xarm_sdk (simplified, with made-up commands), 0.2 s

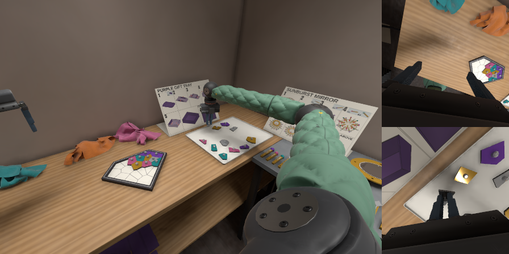R 653 -822 71, 0 0 -100, -60 -80 0, 11. L 788 -9 295, 0 0 -100, 0 -100 0, 110. Base. Camera 123 -73 551, 59 -64 -49, -74 -68 0
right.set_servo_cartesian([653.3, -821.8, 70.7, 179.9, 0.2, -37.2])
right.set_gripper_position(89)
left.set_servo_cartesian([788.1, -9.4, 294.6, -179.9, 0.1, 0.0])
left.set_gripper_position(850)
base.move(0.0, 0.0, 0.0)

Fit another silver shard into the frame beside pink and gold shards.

right.set_servo_cartesian([668.5, -758.1, 73.6, 179.9, 0.3, -32.2])
right.set_gripper_position(4)
left.set_servo_cartesian([788.2, -9.6, 294.6, -179.8, 0.1, 0.0])
